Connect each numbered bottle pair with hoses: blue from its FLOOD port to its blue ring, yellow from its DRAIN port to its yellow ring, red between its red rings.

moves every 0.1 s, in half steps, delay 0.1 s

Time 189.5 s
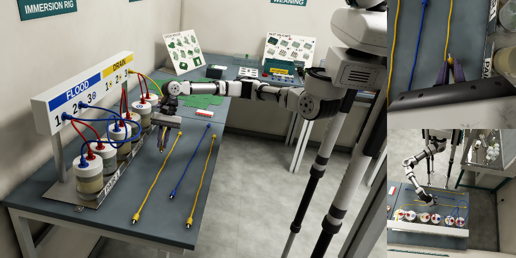C528 R481645486489587452403479485012e571601550

R514412607539466556500
R505422614544466553500e582466531
R492438622548468551500e575472523
R477454630552468546500e564482517
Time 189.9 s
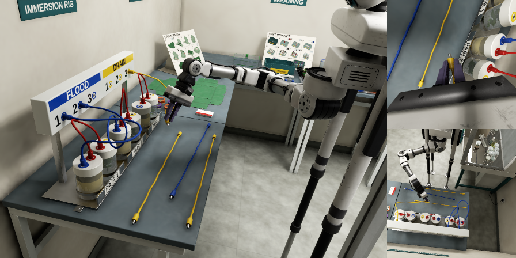C528 R484627508462588470425452454012e589593558

R464470637555470544500e550492510
R454478642559472541500e535498506
R452486642563474537500e525506503
R450488641564476533500e518508502
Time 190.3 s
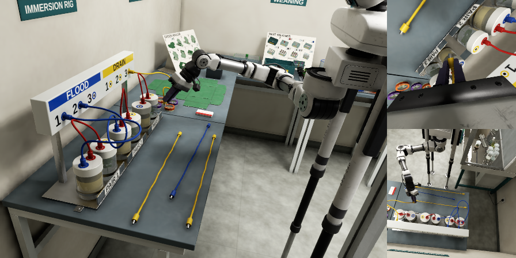C528 R477619537439579492455457422012e600591560

R451492631562478529500e510508501
R451498612553484524500e496512498
R454508586542490517500e483516496
R458516557527494511500e477516495
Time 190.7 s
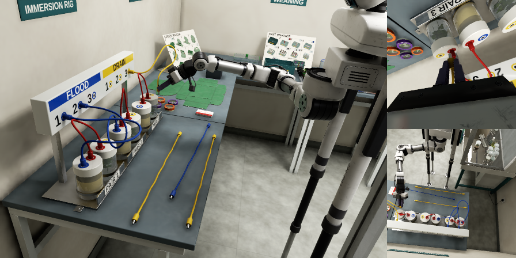C528 R467617564424564512475488404012e601592561

R467518532515496506500e475512495
R478518515e481508496
R486512504
R494506499500500500500
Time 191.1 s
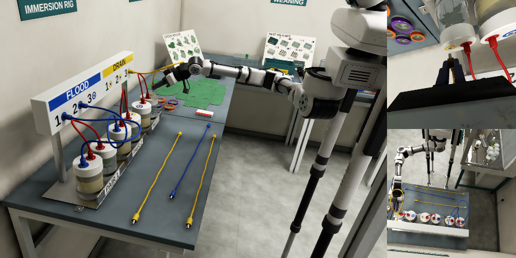C528 R460620573420557517479500402012e597595560

hold
hold
R500500500
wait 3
R496502498502500500500
R492504499502500502500
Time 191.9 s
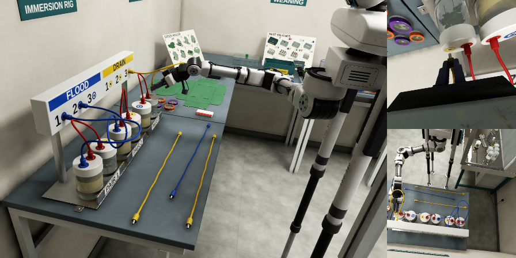C528 R459621573420557517479500402012e596595560

R492506499
R494508499
R496510498
R498514500
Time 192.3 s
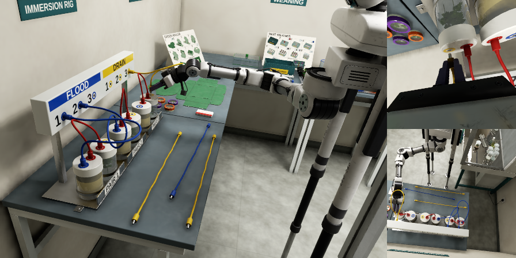C528 R458622572419556518479500402012e595596559

R500516500
R502518500
R500524500502500498500
R500536500499500494500
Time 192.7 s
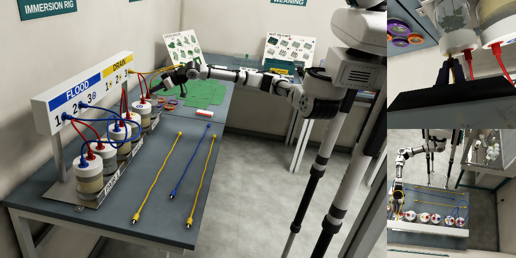C528 R458624572419556518479500402012e595598559

R498544500497500490500e488502497
R498552500496502486500e486498498
R498558500496502484500
R498556500496500484500
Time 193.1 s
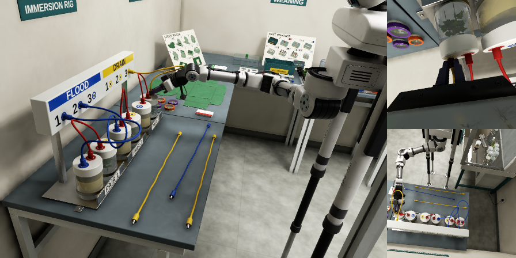C528 R458627572419556518479501402012e595599559

R498558502
R498556500
R498542500499500488500
R498524500499500494500
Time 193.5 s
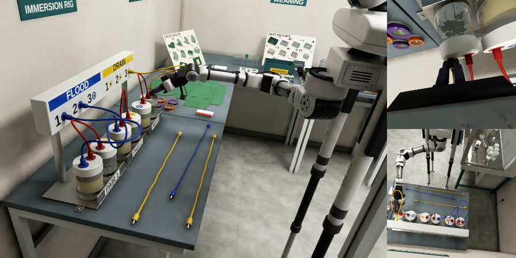C528 R458627572419556518479500402012e594599559

R500510500500500498500
R500496500500500500500
R500494500
hold
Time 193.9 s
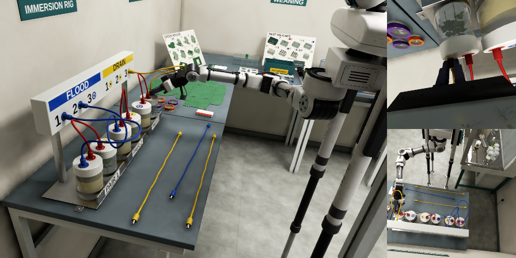C528 R458627572419556518479501402012e595600559

hold
R500496500500500502511
R500498500
hold
R502498500
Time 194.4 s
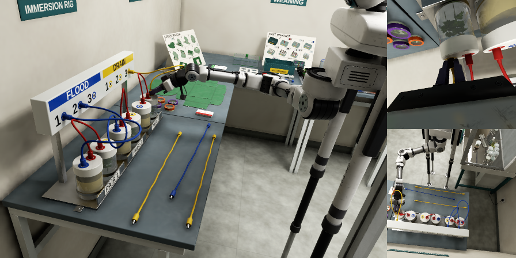C528 R458627572419556518479500402012e595599559

R508494499e508492503
R518496496
R535492492
R551490490
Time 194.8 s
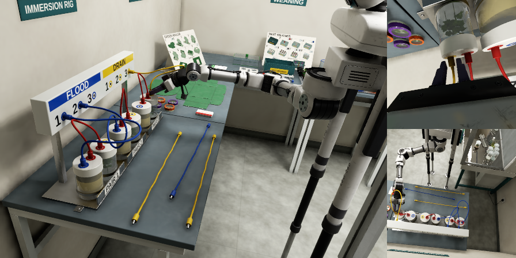C528 R459626572419556518479500402023e597598559

R561500487
R565518486e567512502
R561548487
R555572488
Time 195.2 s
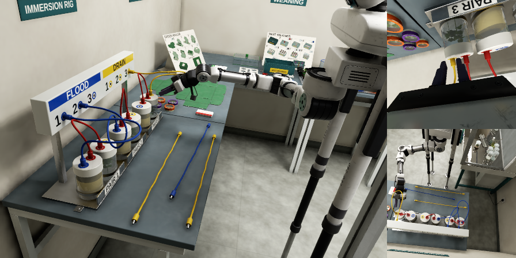C528 R471626569419556518478500402023e609601560

R557590487
R563592487502500500500e564558478
R576576481506498497500
R588554474509496491500
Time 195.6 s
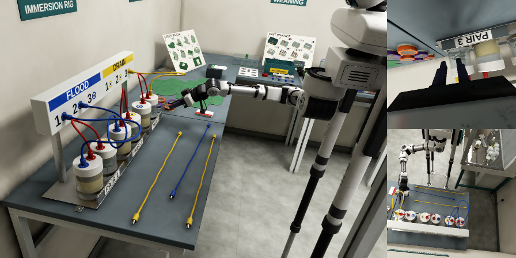C528 R484643567419556518478501402023e622612556

R583524468520492482500
R570504462533488472500
R551488458544480461500e497410527
R535480458551476450500
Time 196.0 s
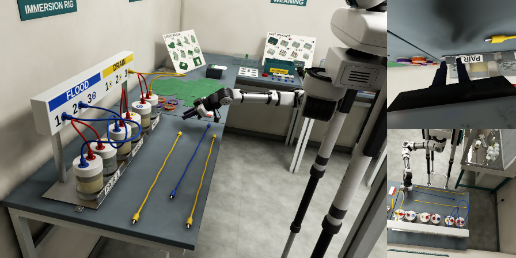C528 R501649560425562523485517403023e635612554

R523478455552472446500
R514482450550470442500
R504488447545466440500
R496492446541466437500
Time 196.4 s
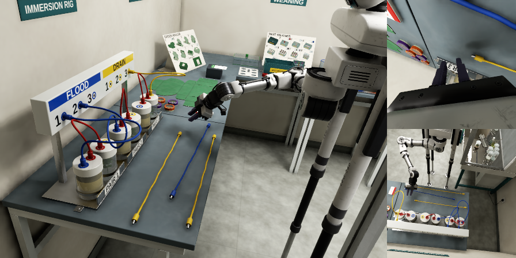C528 R507646550445576535516551415023e623587561

R492494447537464435500e359406484
R490496445531464436500e364418472
R491496443525462435500
R491496443520462433500
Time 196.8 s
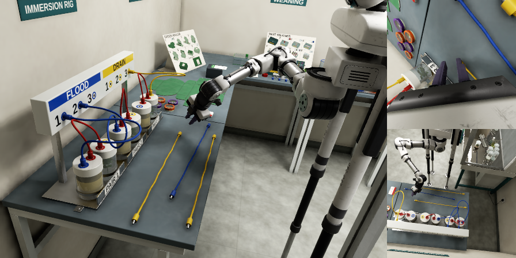C528 R506645539472584546560553440023e595568559

R490498445516462432500
R488502449512464434500
R482512464508470445500
R476524481505478457500
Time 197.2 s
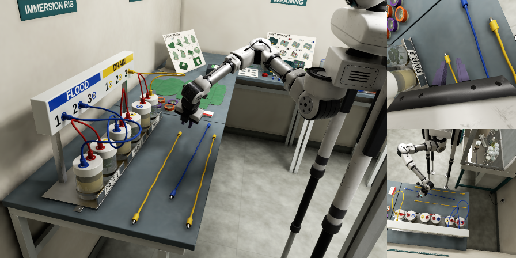C528 R504644528500585553592521467023e571561549

R472538501503488473500
R469542514501494488500e466526482
R476536517
R484524514
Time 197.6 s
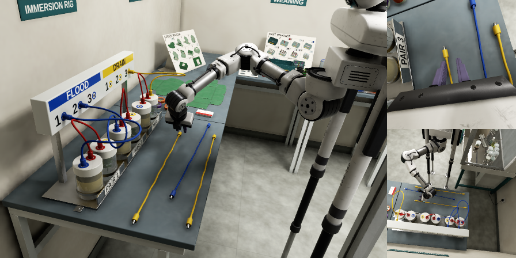C528 R498651527513582555597500478023e559566542

R491514507
hold
hold
hold
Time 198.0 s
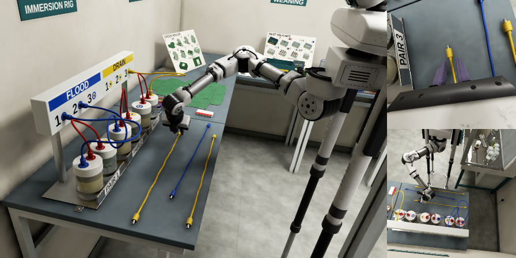C528 R496654529512583555598500478023e557569542

hold
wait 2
R502506514500498500500
R503512526502498500500
R504520532
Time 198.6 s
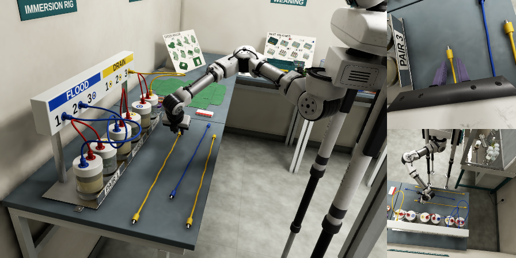C528 R496655531512582555598500479023e558569542

R503524528
R503522522500498498500
R502518514
R501510506500500500500
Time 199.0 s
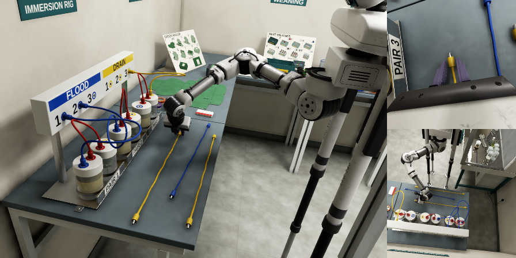C528 R497659536512582556598499480023e560571544

hold
hold
R500500500500500500477
hold
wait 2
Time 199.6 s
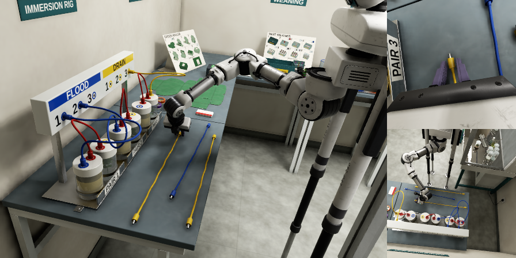C528 R497660536512582556598500479023e560572544

hold
hold
R500498500
R500486500500498500500
R496472500498496500500
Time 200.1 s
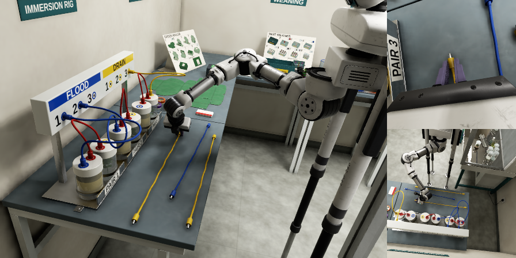C528 R497660536512582556598500479013e560572544

R488446501496486500500e514460502
R480420500494476499500e523444503
R468392500490462497500e535434506
R460378501486450498500e545436509
